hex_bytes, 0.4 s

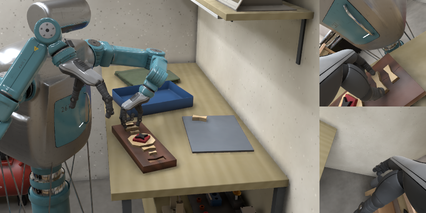R -181 434 1033, 0 100 0, 91 0 -41, 96, tips 15 -12 123, 21 106 124, 4 106 125. L -110 716 1536, 0 100 0, 92 1 40, 23, tips 15 -20 124, 15 -72 125, 6 -43 73. Base. Camera 1588, 0 38 92, 100 -1 0

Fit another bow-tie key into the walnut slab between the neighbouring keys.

80080080080080080000080080080080080080080080080080E80B8487F18227FEEAD8047B67EF80484E7F18017FF7DE800800800
